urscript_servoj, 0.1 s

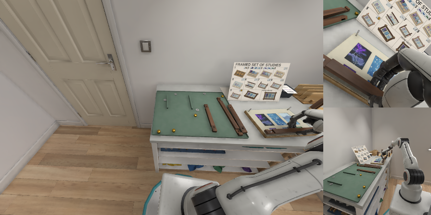R joints 64 44 56 14 87 -111, 491 -571 63, 3 0 -100, 98 20 3, 19, tips 20 47 176, 33 88 177, 8 88 177, -14 61 79, -31 60 72. Torso joints 340. Base. Camera 21 166 609, 70 10 -71, 15 -99 0
servoj([1.1226, 0.7726, 0.9775, 0.2424, 1.5122, -1.9300])
rq_move(219)
set_thumb([0.020, 0.047, 0.176])
set_index([0.033, 0.088, 0.177])
set_middle([0.008, 0.088, 0.177])
set_ring([-0.014, 0.061, 0.079])
set_little([-0.031, 0.060, 0.072])
set_torso([0.340])
set_base([0.000, 0.000, 0.0000])

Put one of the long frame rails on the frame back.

servoj([1.1258, 0.7769, 0.9765, 0.2423, 1.5145, -1.9357])
rq_move(246)
set_thumb([0.023, 0.083, 0.161])
set_index([0.031, 0.070, 0.171])
set_middle([0.008, 0.070, 0.169])
set_ring([-0.015, 0.060, 0.079])
set_little([-0.031, 0.060, 0.073])
set_base([0.000, 0.000, -0.0002])
